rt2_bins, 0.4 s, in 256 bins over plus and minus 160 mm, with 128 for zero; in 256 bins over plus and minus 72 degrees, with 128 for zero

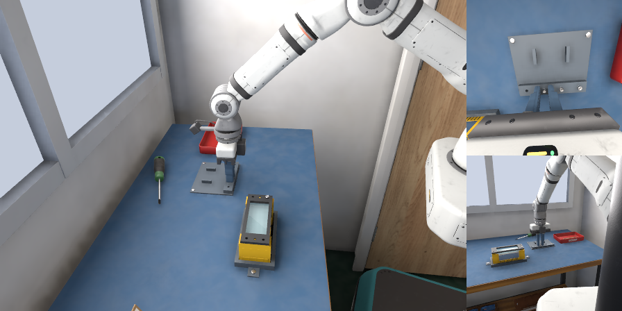R 662 182 826, -1 -1 -100, 30 -95 1, 15. Camera 318 852 1371, 38 -76 -54, -90 -43 -3

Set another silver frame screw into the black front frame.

0 128 128 128 128 128 128 254
